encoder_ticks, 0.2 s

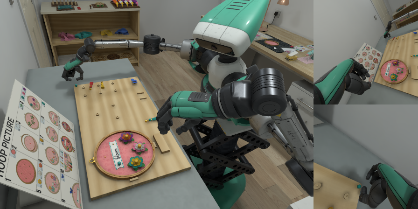R joints 101 37 -81 46 77 -57 11, 767 -334 870, 1 0 -100, 100 0 1, 12, tips 18 28 107, 17 66 108, 7 44 74, -10 40 66, -21 39 59. L joints 87 88 -25 99 118 -88 -15, 440 382 1157, 20 -16 -97, -77 59 -26, 12, tips 15 -33 125, 21 -60 125, 4 -60 126, -12 -61 122, -28 -63 109. Torso joints 150. Base. Camera 583 724 1504, -21 -76 -61, -97 22 6
3203,2467,1128,2575,2923,1404,2170,12,18,28,107,17,66,108,7,44,74,-10,40,66,-21,39,59,3040,3055,1764,3174,3386,1051,1872,12,15,-33,125,21,-60,125,4,-60,126,-12,-61,122,-28,-63,109,150,0,0,2048

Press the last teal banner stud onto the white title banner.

3203,2466,1127,2574,2922,1404,2173,12,18,28,107,17,66,107,7,43,73,-10,40,66,-21,39,59,3039,3055,1763,3174,3386,1051,1872,12,15,-33,125,21,-60,126,4,-60,126,-12,-61,122,-27,-63,109,150,0,0,2048
